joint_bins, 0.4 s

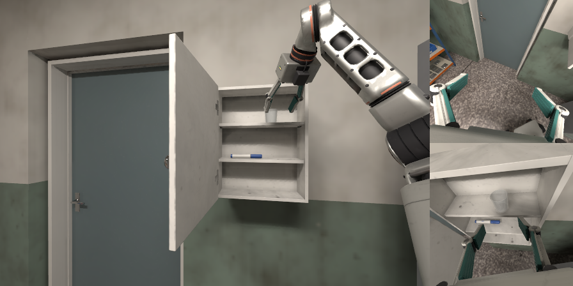R joints 158 48 -100 63 -153 132 -20, 507 -599 1607, 68 -41 -60, -51 -86 1, 80. L joints 118 61 -45 115 -122 128 -13, 423 302 1448, 71 -33 -62, -47 -88 -7, 144. Torso joints 320. Camera 116 -51 1480, 83 -56 0, -56 -83 0

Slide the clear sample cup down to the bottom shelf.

127 128 129 126 127 124 130 141 128 128 128 128 128 128 128 255 128
